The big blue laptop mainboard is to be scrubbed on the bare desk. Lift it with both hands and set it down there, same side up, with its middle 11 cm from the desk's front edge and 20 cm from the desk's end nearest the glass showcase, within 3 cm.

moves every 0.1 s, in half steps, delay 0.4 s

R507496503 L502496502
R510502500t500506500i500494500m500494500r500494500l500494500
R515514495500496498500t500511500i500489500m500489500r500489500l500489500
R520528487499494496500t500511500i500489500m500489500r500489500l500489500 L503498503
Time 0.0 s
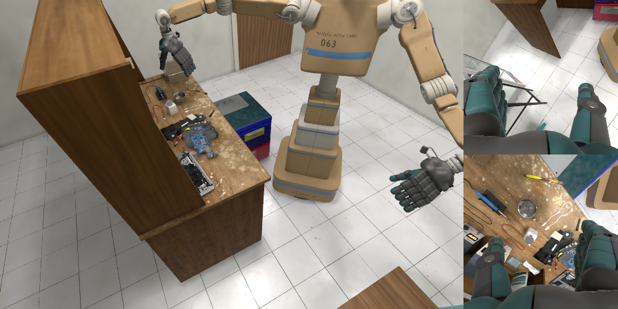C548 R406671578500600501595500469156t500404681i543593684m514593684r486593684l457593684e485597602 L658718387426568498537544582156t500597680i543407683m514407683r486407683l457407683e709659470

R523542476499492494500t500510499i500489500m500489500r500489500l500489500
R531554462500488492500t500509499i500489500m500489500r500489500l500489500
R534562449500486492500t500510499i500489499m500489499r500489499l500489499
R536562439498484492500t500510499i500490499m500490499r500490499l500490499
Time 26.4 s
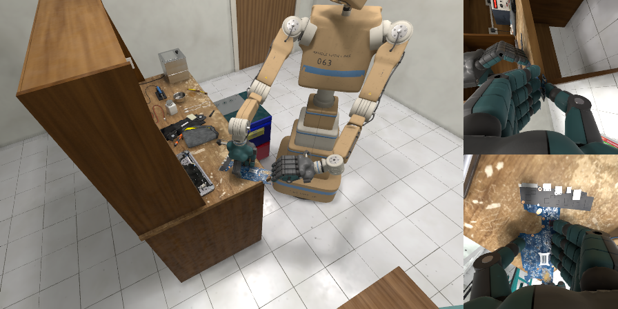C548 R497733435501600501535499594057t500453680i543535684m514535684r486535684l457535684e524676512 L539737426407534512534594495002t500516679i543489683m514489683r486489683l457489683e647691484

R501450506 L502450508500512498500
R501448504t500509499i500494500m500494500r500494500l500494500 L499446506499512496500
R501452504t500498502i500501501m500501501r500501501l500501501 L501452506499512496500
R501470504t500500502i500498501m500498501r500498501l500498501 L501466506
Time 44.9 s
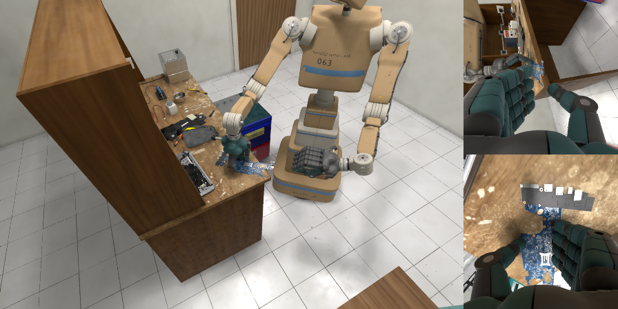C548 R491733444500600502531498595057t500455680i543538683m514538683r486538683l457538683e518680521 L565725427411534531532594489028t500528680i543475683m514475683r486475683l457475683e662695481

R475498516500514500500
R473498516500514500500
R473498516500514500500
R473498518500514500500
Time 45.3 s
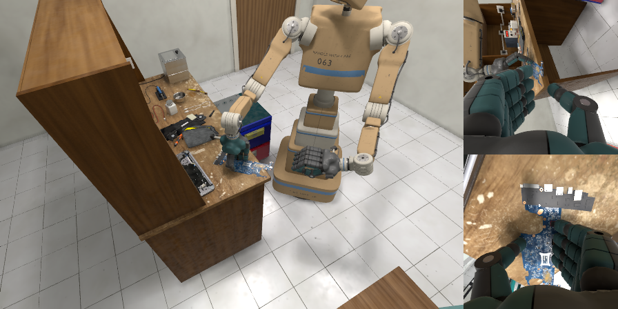C548 R487733446501600501537499593057t500455680i543538683m514538683r486538683l457538683e516679522 L565725427411534531532594489028t500528680i543475683m514475683r486475683l457475683e662695481

R475498518500514500500
R473498518502514502500
R475498516502514502500
R477498515500514500500
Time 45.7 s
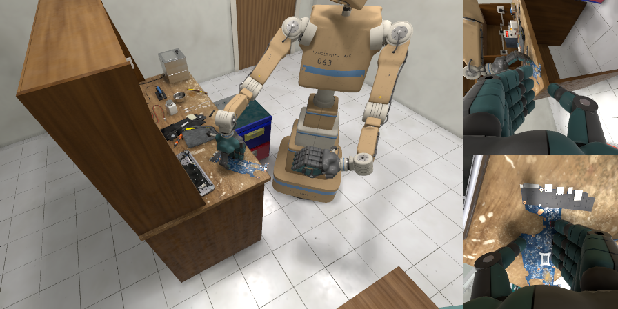C548 R482733449501600501545498589057t500455680i543538683m514538683r486538683l457538683e513678524 L565725428411534531532594489028t500528680i543475683m514475683r486475683l457475683e662695481

R481498515500512500500
R484498512500508500500
R494498508500504500500
R499498504
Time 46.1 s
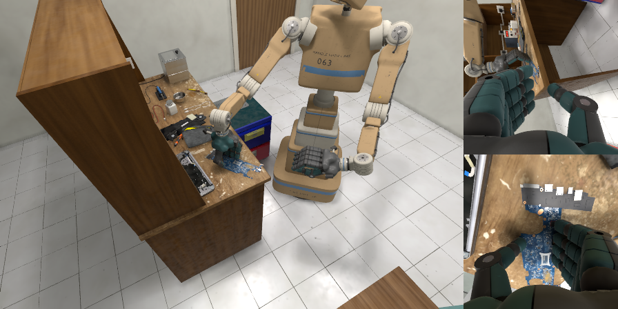C548 R476733451501600501554498584057t500455680i543538684m514538684r486538684l457538684e510676526 L565725427411534531532594489028t500528680i543475683m514475683r486475683l457475683e662695481

hold
R503498503
hold
Rt500512498i500496499m500496499r500496499l500496499
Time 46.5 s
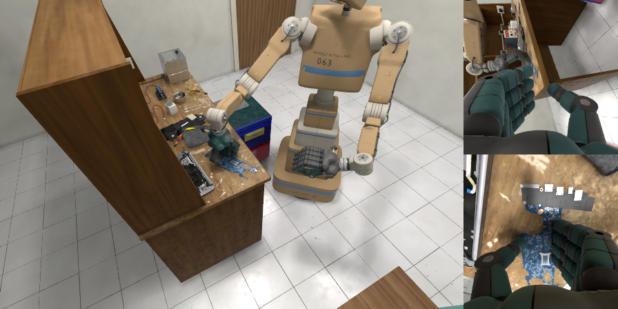C548 R474733453501600501557498582057t500455680i543538684m514538684r486538684l457538684e509675527 L565725427411534531532594489028t500528680i543475683m514475683r486475683l457475683e663695481

R503494503t500499500i500507500m500507500r500507500l500507500
Rt500485500i500519500m500519500r500519500l500519500
R502492502t500480500i500521500m500523500r500521500l500521500
Rt500480500i500517500r500518500l500517500
R504494501t500486500r500509500
R504488501t500493500i500504500m500504500l500504500
R502476502t500497500
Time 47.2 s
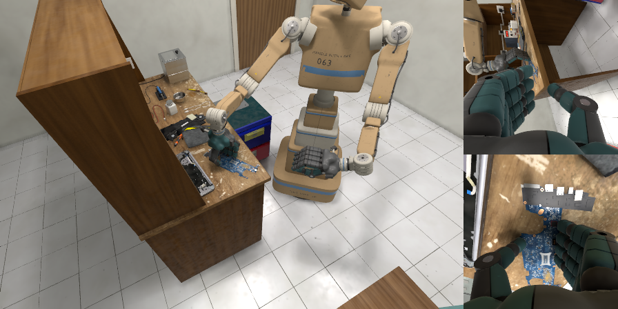C548 R473733453501600501557498582079t500448680i543552684m514552684r486552684l457552684e509675527 L564725427411534531532594489028t500528680i543475683m514475683r486475683l457475683e663695481

R503464503
R506458507498500502500
R508454508495500505500
R511454514490500508500
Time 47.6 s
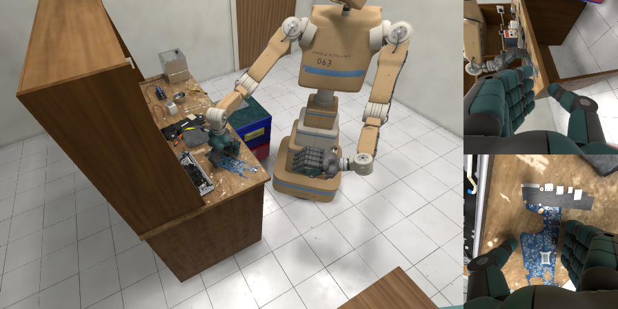C548 R473730453501600501557498582099t500436680i543561684m514561684r486561684l457561684e509675527 L565725427411534531532594489028t500528680i543475683m514475683r486475683l457475683e663695481

R517452519484500512500
R520448524481500515500
R523444528479500517500
R525444529477500517500
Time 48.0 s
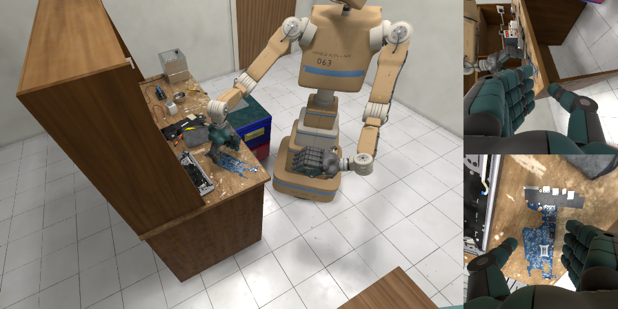C548 R475721455496600495557506582100t500436680i543561684m514561684r486561684l457561684e506676531 L565725427411534531532594489028t500528680i543475683m514475683r486475683l457475683e663695481

R523448528477500517500
R520456524479500515500
R517464519484500512500
R511474514490500508500
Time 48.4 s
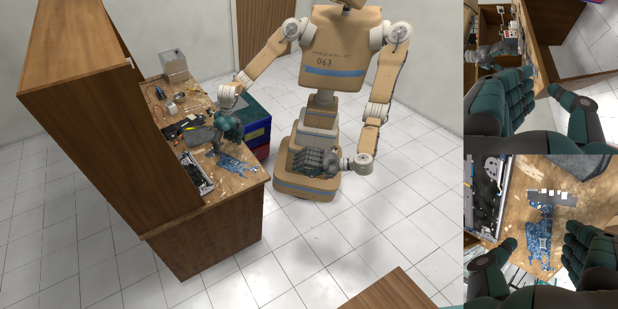C548 R479709460483596479555527579100t500436680i543561684m514561684r486561684l457561684e502680546 L565725428411534531532594489028t500528680i543475683m514475683r486475683l457475683e663695481

R508484506
R505492503498500500500
R502494502
hold
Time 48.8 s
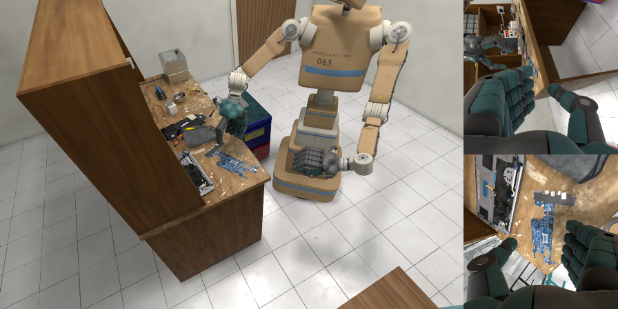C548 R482703463475592469552540575100t500436680i543561684m514561684r486561684l457561684e499680557 L565724428411534531532594489028t500528680i543475683m514475683r486475683l457475683e662695481

hold
hold
hold
hold
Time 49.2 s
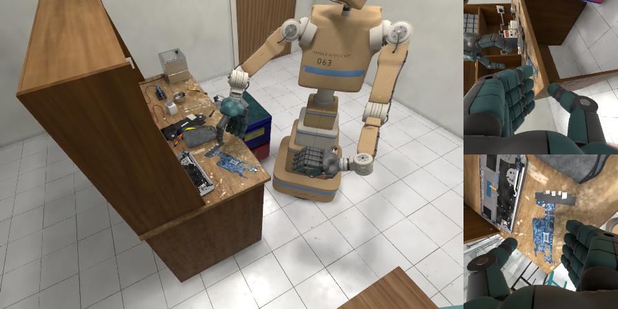C548 R482703463475591468552541575100t500436680i543561684m514561684r486561684l457561684e499680558 L564725427411534531532594489028t500528680i543475683m514475683r486475683l457475683e662695481

hold
hold
hold
hold
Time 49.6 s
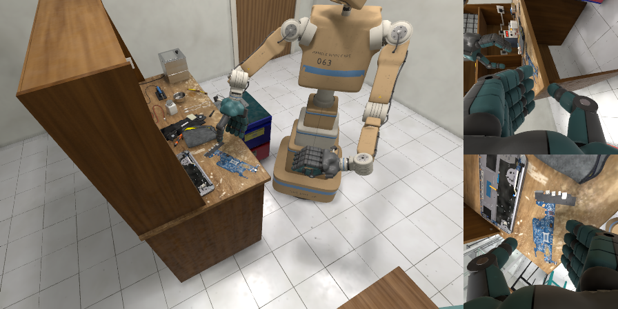C548 R482703463475591468552540575100t500436680i543561684m514561684r486561684l457561684e499680558 L565725428411534531532594489028t500528680i543475683m514475683r486475683l457475683e662695481

hold
hold
hold
hold
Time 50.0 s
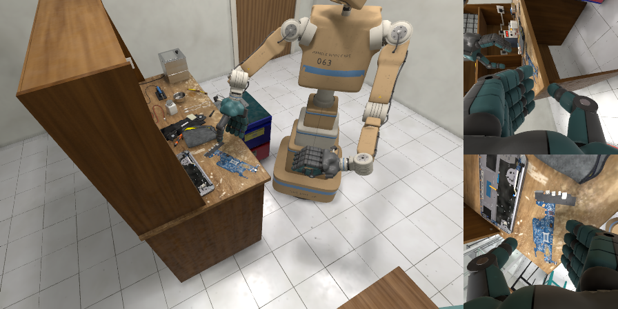C548 R482703463475591468552540575100t500436680i543561684m514561684r486561684l457561684e499680558 L565725428411534531532594489028t500528680i543475683m514475683r486475683l457475683e662695481

done
